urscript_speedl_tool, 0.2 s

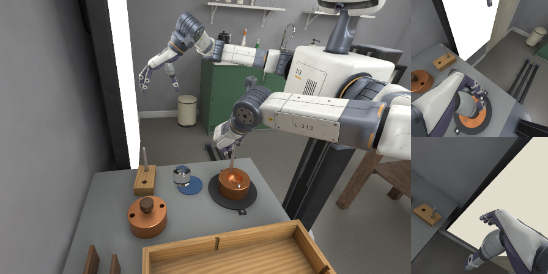R -144 257 709, 0 100 0, -97 0 -23, 96, tips 15 -12 123, 21 106 124, 4 106 125, -13 107 122, -28 104 102. L 118 359 533, 47 79 39, 88 -35 -33, 6, tips 17 -37 123, 23 -55 125, 6 -62 124, -10 -41 61, -21 -40 55. Camera 529, 4 54 84, 100 -7 0

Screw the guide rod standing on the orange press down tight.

speedl(in_tool([0.000, 0.000, 0.000, 0.00, 0.00, 0.00]), a=5) # right
rq_move(0) # right
set_thumb([0.000, 0.000, 0.000]) # right
set_index([0.000, 0.000, 0.000]) # right
set_middle([0.000, 0.000, 0.000]) # right
set_ring([0.000, 0.000, 0.000]) # right
set_little([0.000, 0.000, 0.000]) # right
speedl(in_tool([0.001, -0.004, 0.003, -0.56, -0.35, 0.84]), a=5) # left
rq_move(255) # left
set_thumb([0.000, 0.000, 0.000]) # left
set_index([0.000, 0.000, 0.000]) # left
set_middle([0.000, 0.000, 0.000]) # left
set_ring([0.001, -0.005, -0.014]) # left
set_little([-0.003, 0.001, -0.008]) # left
